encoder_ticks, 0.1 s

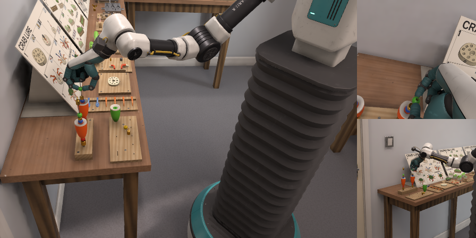R joints 25 24 81 2 -73 56, 566 -457 160, 21 15 -96, 57 -82 0, 3, tips 17 34 106, 19 58 108, 6 44 67, -10 42 60, -22 40 54. Torso joints 449. Base. Camera 949 247 691, -61 -49 -62, -69 72 10
2334,2326,2975,2076,1213,2688,3,17,34,106,19,58,108,6,44,67,-10,42,60,-22,40,54,449,0,0,2048

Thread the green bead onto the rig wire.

2329,2319,2951,2068,1243,2691,0,18,35,105,19,55,106,6,44,67,-11,42,59,-21,40,54,449,0,0,2048
